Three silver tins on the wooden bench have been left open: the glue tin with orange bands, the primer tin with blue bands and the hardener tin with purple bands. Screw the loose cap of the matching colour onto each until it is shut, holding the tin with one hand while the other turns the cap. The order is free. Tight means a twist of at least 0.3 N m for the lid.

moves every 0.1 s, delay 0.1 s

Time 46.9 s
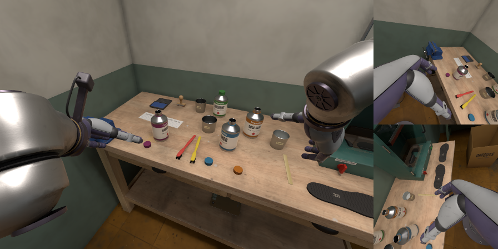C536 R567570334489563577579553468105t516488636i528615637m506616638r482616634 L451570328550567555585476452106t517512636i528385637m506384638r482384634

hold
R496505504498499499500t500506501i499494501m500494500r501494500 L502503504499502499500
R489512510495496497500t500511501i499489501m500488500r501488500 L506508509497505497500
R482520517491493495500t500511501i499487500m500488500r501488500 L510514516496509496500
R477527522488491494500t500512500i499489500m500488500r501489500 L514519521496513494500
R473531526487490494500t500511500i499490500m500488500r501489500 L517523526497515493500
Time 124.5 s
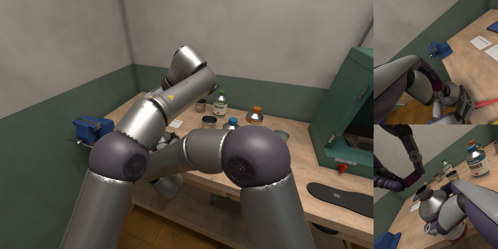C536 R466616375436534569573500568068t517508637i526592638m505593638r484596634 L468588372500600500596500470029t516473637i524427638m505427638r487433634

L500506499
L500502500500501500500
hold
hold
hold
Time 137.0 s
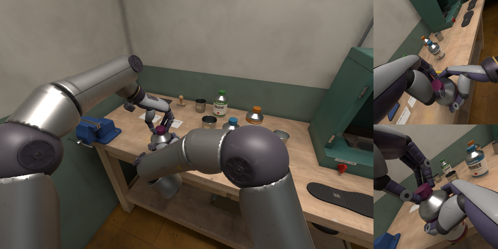C536 R466616375437534570574500567068t517508637i526592638m505593638r484595633 L469597371499600502410500455028t520472637i524428638m505427638r487433634

Ri501482498r499494500 Lt500501500r500499500
Ri501482499r499494500 Lt499501500i500498500m500498500r500498500
Ri501482499r499494500 L500493500t498501500i500498500m500498500r500497500
Ri501482499r499494500 L500481500t498502500i500497500m500497500r500496500
R501499507500498500500i501482498r499494499 L494473497500497500500t497507500i501492500m500492500r499490500
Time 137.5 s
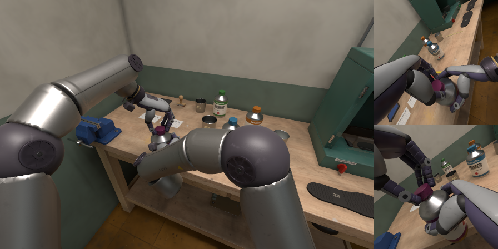C536 R466616375436534569573500568068t516508636i526592638m506593638r484596633 L469596371499600502410500456033t521475637i525426638m505425638r487431634

R503499519500494500500i501482498r499494499 L483472492500491500500t497512500i501487500m500488500r498483500
R502500533500490500500t502534496i501482499r499494500 L473475486500486500500t497512500i501487500m500487500
R497500544501486500500i501483499r499493500 L466483482500483500500r499488500
R492500551501483500500i501483499r499493500 L463489481500482500500t499503500r499493500
R489499552500483500500i501482498r499493500 L465491481500483500500
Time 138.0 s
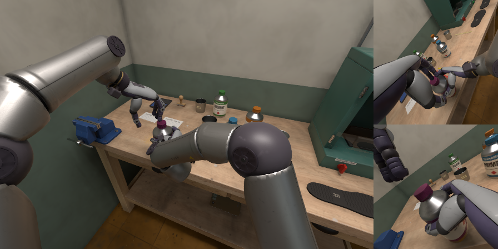C536 R465616391425534557560500580068t515508636i526592638m506593638r484596633 L456582365499600502422501437061t517488637i526410638m505410638r485412634

R487499553500483500500i501482498r499493500 L471493484500486500500
R485499554501482501500t503534496i501482498r499494500 L478495489500490500500
R488504547500485501500i501483499r499494500 L488497494500494501500
R491510535500489500500i501483499r499494500 L495498497
R494514522501493500500i501483499r499494500 L498499499
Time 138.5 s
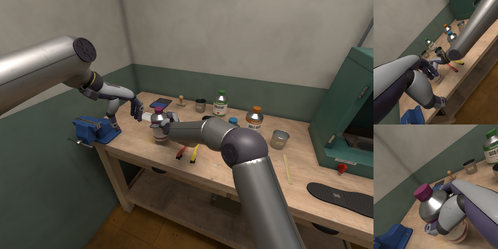C536 R457617417411534531533500594068t516508636i526592638m505593638r484596633 L445579358499600502436501423062t517488637i526410638m506409638r485409634

R498516509i501482498r499494499 L499500500
R500511502i501482498r498494499
R500507500i501482498r498494500
R500502500i501483499r499493500
Ri501483499r498493500
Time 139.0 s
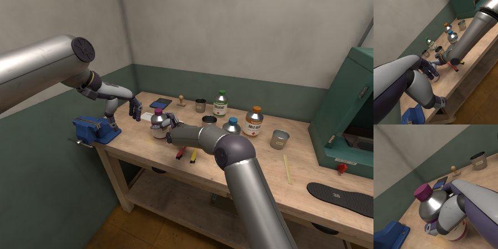C536 R456624420410534527529499596068t516508636i526591638m506593638r484596633 L444579358498600502436501423062t517488637i526410638m505409638r485409634

Ri501483499r498494500
Rt503534496i501482499r498494500
Ri501482498r498494500
R500500500i501482498r498494500
R500502500i501482498r498494500
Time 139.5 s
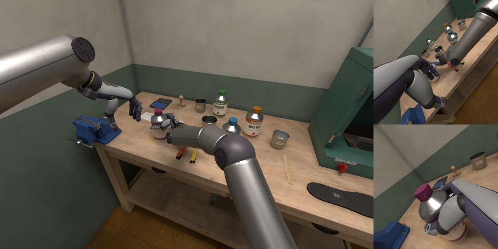C536 R456624420410534528529499596068t516508636i526592638m506593638r484596633 L444579358498600502436500423062t517488637i526410638m506409638r485409634

R500504500i501483499r498494500
R500505500i501483499r498494500
R500505500i501483499r498494499
R500499500i501482498r498494499
Ri501482498r498494500
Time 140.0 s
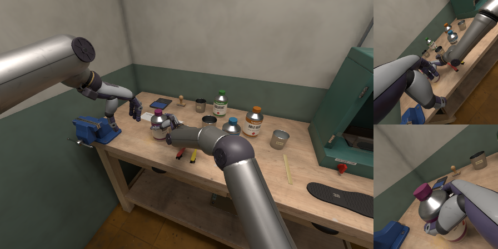C536 R456625420410533528529499596068t518508637i526592638m506593638r484595633 L444579358498600502436500423062t517488637i526410638m505409638r485409634

Ri501482498r498494500
Ri501483499r498494500
Rt501535496i501483499r498494500
Ri501483499r498494500
R500500500t500526498i500487499m500490498r499495500
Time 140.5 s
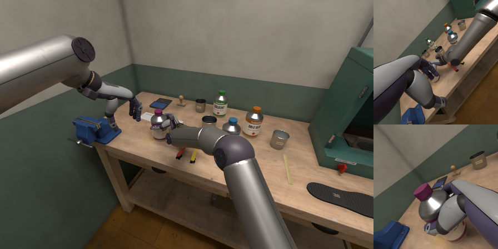C536 R456624420410534528529499596068t517508637i526592638m506593638r484595633 L444579358498600502436500423062t517488637i526410638m505409638r485409634

Rt500509500i500495500m500496499r500498500
R501500500500499500500t500499500i500501500m500501500r500501500
Rt500499500i500501500m500501500
R502499499499500500500t500499500i500502500m500502500r500502500
R509496497t500499500i500502500m500502500r500503500
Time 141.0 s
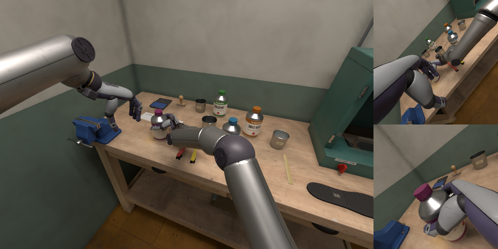C536 R456624420410534527528500596073t517505636i526594638m506595638r484597633 L444579358498600502436500423062t517488637i526410638m506409638r485409634

R519493494t501496500i501507500m500506500r499506500
R529489491t500489500i501513500m500511500r499510500
R535486488500500500500t500485500i501515500m500514500r499512500
R539484486t500489500i501510500
R539483484t500497500
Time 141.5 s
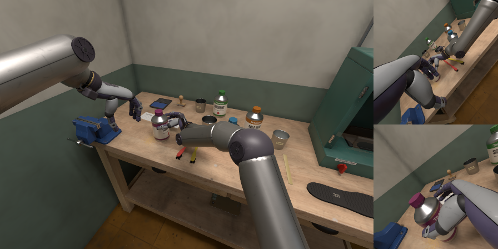C536 R470619416410534527529500596100t517492636i528609638m505608638r483609633 L444579358498600502436501423062t517488637i526410638m505409638r485409634

R532482482t500502501
R525481481i500499500
R516484483
R507489488
R502494493
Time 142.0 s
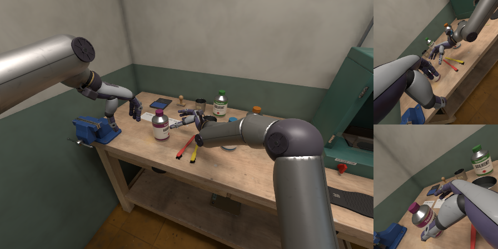C536 R484610407410534528529500596102t517492637i528610638m506611638r483611633 L444579358498600502436501423062t517488637i526410638m506409638r485409634

R501498497
hold
hold
hold
hold
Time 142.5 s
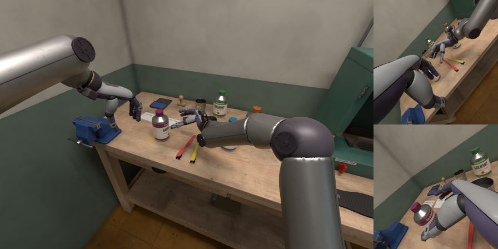C536 R485609405410534527529500596102t517492637i528610638m506611638r483611633 L444579358498600502436500423062t517488637i526410638m505409638r485409634

hold
hold
hold
hold
hold
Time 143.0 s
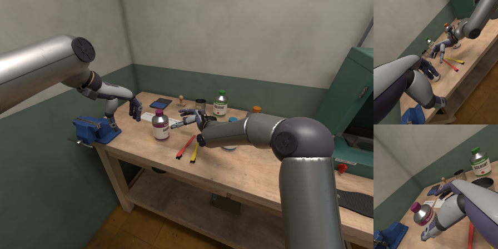C536 R485609405410534527529500596102t517492637i528610638m505611638r483611633 L444579358498600502436500423062t517488637i526410638m506409638r485409634

hold
hold
hold
hold
hold
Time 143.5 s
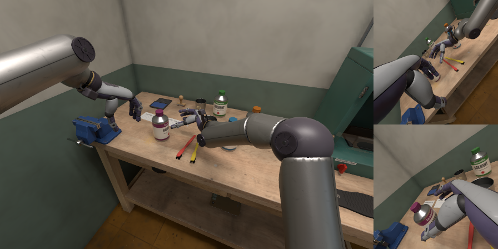C536 R485609405410534527529500596102t517492637i528610638m505611638r483611633 L444579358498600502436500423062t517488637i526410638m506409638r485409634

hold
hold
hold
hold
hold
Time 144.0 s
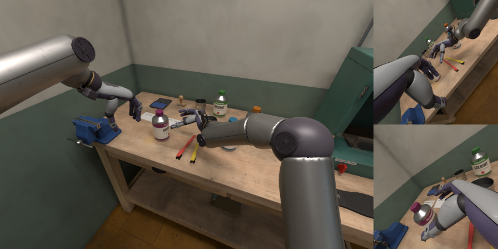C536 R485609405410534527529500596102t517492637i528610638m505611638r483611633 L444579358498600502436500423062t517488637i526410638m505409638r485409634

done
